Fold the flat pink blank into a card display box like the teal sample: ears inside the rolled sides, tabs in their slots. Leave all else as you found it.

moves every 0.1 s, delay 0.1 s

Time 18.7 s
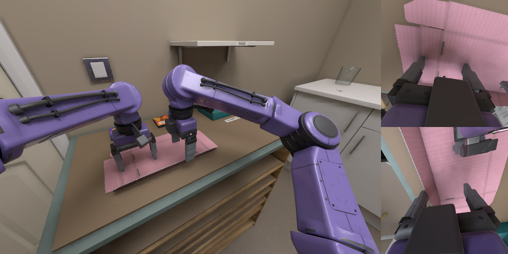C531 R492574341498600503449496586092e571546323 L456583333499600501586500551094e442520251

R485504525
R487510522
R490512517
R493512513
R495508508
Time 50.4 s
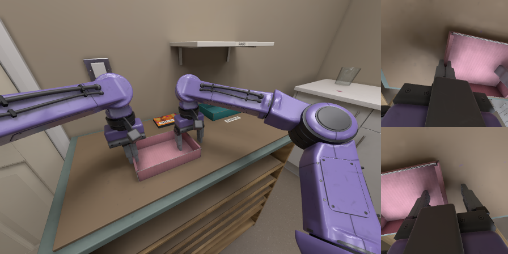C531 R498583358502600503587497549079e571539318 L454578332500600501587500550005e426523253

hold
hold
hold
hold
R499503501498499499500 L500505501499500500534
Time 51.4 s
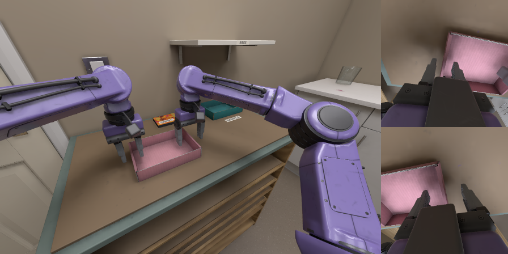C532 R499577357499600500587501550080e571538317 L454573331500600500587500549040e427523251

R503465499 L499473497
R505465499e493487492 L499472495
R515460497e499487489 L494465486e498493490
R526456496e507486486 L489459475e493488481
R537460494e516488483 L485460466e487485471
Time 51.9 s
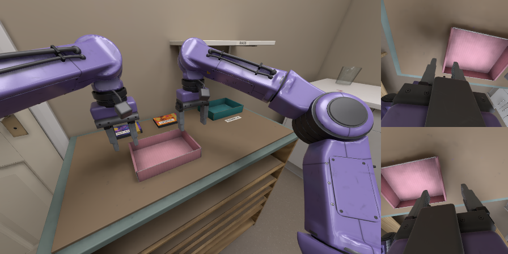C532 R502559356500600500587500550080e568531312 L453559327500600500587500550040e429520249

R539469493e520491484 L485469463
R528483495e515496490 L490483474
L495494488
L498500498
hold
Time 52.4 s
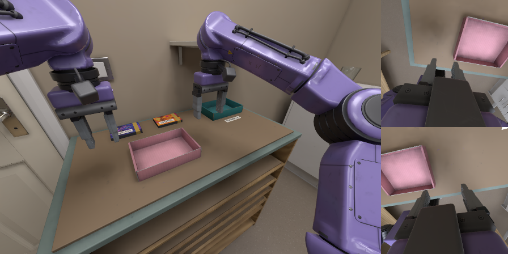C532 R514549355499600500587500550080e575528307 L448549316500600501587500550040e425515238

hold
hold
hold
R500500499 L500500500
R501499498 L500500499
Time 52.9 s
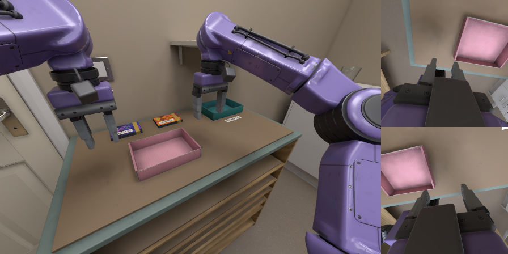C532 R514549355500600500587500550080e575528307 L448549316500600500587500550040e425515238

hold
hold
hold
L500500500
R500500500
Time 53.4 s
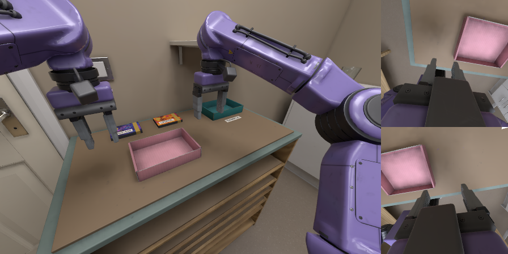C532 R515549354500600500587500550080e575527307 L448549316500600500587500550040e425515238

hold
hold
hold
hold
hold
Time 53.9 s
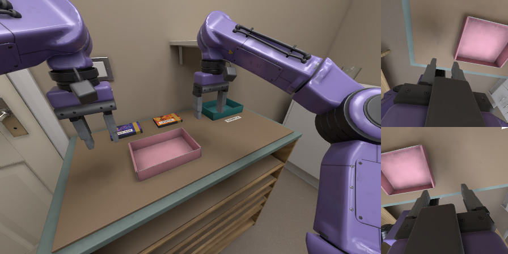C532 R515549354500600500587500550080e575527307 L448549315500600500587500550040e425515238

hold
hold
hold
hold
hold
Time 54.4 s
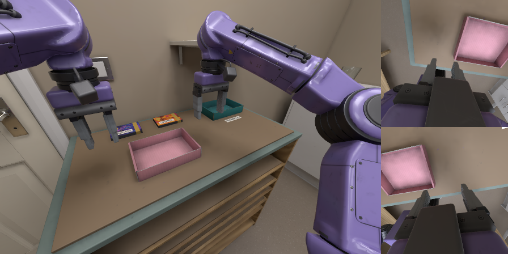C532 R515549354500600500587500550080e575527307 L448549315500600500587500550040e425515238

done
